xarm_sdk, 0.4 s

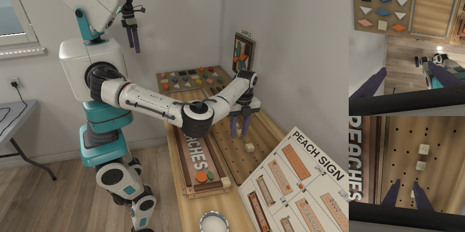R 520 -352 61, -1 0 -100, 96 -28 -1, 40. L 289 340 321, 0 0 -100, 0 -100 0, 128. Base. Camera 30 -865 635, 30 77 -56, 91 -41 -8
right.set_servo_cartesian([519.6, -351.6, 60.7, -179.5, 0.0, 74.0])
right.set_gripper_position(264)
left.set_servo_cartesian([289.4, 340.5, 320.9, -179.9, 0.0, 0.0])
left.set_gripper_position(850)
base.move(0.0, 0.0, 0.0)

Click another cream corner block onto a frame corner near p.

right.set_servo_cartesian([568.7, -309.4, 56.2, -180.0, 0.0, 74.0])
left.set_servo_cartesian([289.3, 340.6, 320.8, -180.0, 0.0, 0.0])
